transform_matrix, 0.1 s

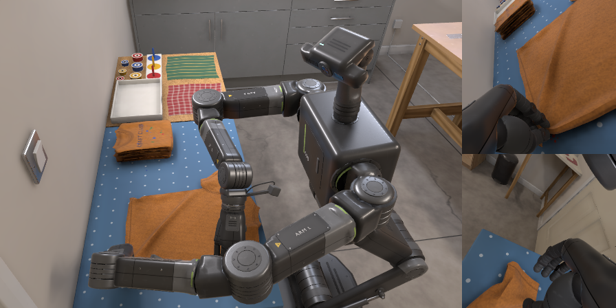R 343 186 888, 0 0 -100, 22 97 0, 40, tips 15 19 125, 21 74 125, 4 75 125, -12 75 122, -28 77 109. L 630 163 829, 0 0 -100, -5 100 0, 0, tips 16 -41 125, 22 -54 127, 3 -50 125, -12 -47 122, -28 -49 109. Base. Camera 455 707 1714, -13 -74 -66, -99 15 2
right matrix: -0.975 0.224 -0.001 0.343 0.224 0.975 -0.003 0.186 0.000 -0.003 -1.000 0.888; gripper: 0.040; thumb: 0.015 0.019 0.125; index: 0.021 0.074 0.125; middle: 0.004 0.075 0.125; ring: -0.012 0.075 0.122; little: -0.028 0.077 0.109
left matrix: -0.999 -0.048 -0.003 0.630 -0.048 0.999 0.001 0.163 0.003 0.001 -1.000 0.829; gripper: 0.000; thumb: 0.016 -0.041 0.125; index: 0.022 -0.054 0.127; middle: 0.003 -0.050 0.125; ring: -0.012 -0.047 0.122; little: -0.028 -0.049 0.109
base: 0.000 0.000 0.000

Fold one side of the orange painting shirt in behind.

right matrix: -0.970 0.244 -0.001 0.348 0.244 0.970 -0.004 0.207 0.000 -0.004 -1.000 0.875; index: 0.021 0.074 0.126; middle: 0.004 0.074 0.124; little: -0.027 0.078 0.109
left thumb: 0.020 -0.076 0.106; index: 0.019 -0.032 0.116; middle: 0.005 -0.041 0.120; ring: -0.012 -0.048 0.122
